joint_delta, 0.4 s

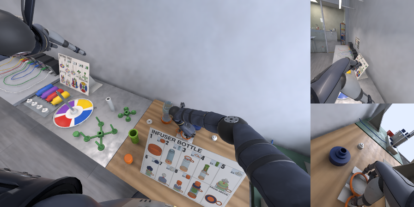R joints 65 0 -115 45 -105 91 -18, 524 -121 25, 0 0 -100, -28 -96 0, 51, tips 15 1 125, 15 89 126, 6 44 67, -10 40 59, -21 40 53. L joints 3 106 22 135 54 -85 134, 481 394 578, 74 -9 -67, -29 -93 -20, 96, tips 15 12 123, 21 -106 124, 4 -106 125, -13 -107 122, -28 -104 102. Torso joints 843. Base. Camera 127 16 751, 65 13 -75, 20 -98 0

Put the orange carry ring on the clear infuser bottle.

R567531496588489517453485t500507501i500493500m500501498r500500499l500500500 L500500500500500500500500 B500500500
